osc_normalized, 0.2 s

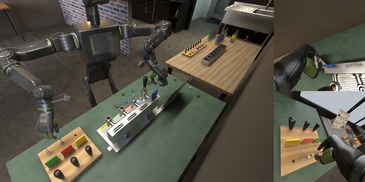R 492 -440 940, 0 1 -100, 89 -46 0, 9, tips 15 30 125, 15 64 126, 7 44 74, -10 40 66, -21 39 60. L 562 146 1066, 0 0 -100, -81 -58 0, 6, tips 18 -32 106, 18 -61 108, 6 -45 63, -10 -42 56, -22 -42 51. Base. Camera 1001 -297 1590, -60 40 -69, 53 85 3

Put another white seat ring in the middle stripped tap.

[0.003, -0.017, -0.007, 0.000, 0.000, 0.000, 0.82, 0.000, 0.000, 0.000, 0.000, 0.000, 0.000, 0.000, 0.000, 0.000, 0.000, 0.000, 0.000, 0.000, 0.000, 0.000, -0.040, -0.286, -0.064, -0.005, 0.000, -0.147, 1.00, 0.000, 0.000, 0.000, 0.000, 0.000, 0.000, 0.000, 0.000, 0.000, 0.000, 0.000, 0.000, 0.000, 0.000, 0.000, 0.000, 0.000, 0.000]
